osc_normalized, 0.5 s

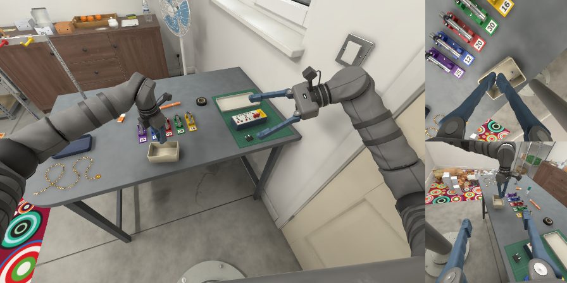R 507 -188 258, 14 88 -46, 96 -1 28, 124. L 603 153 80, 10 -3 -99, -74 -68 -5, 3. Camera 97 -8 624, 65 -7 -75, -10 -100 0

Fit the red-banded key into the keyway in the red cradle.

[0.000, 0.000, 0.000, 0.000, 0.000, 0.000, -1.00, 0.312, 0.009, 0.005, -0.077, -0.128, 0.555, 0.97]
